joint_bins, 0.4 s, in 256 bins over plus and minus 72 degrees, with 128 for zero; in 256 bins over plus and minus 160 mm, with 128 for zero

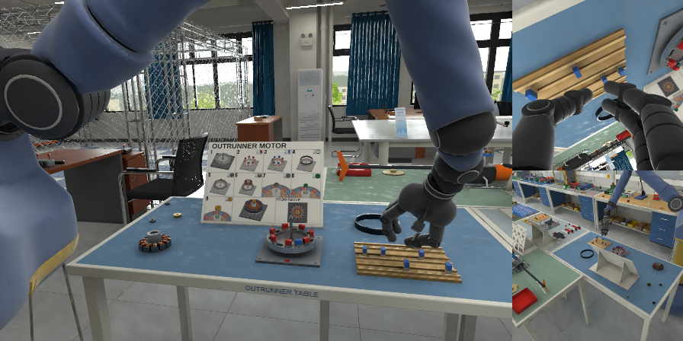R joints 15 127 -93 107 25 25 44, 280 -895 91, 59 11 -80, 43 80 43, 14, tips 0 -19 176, 15 18 178, -15 17 178. Torso joints 656. Base. Camera -493 -601 441, 97 6 -23, 5 -100 -4

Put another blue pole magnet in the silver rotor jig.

133 122 121 125 134 124 135 23 128 128 128 128 128 128 128 128 128 127 128 128 128
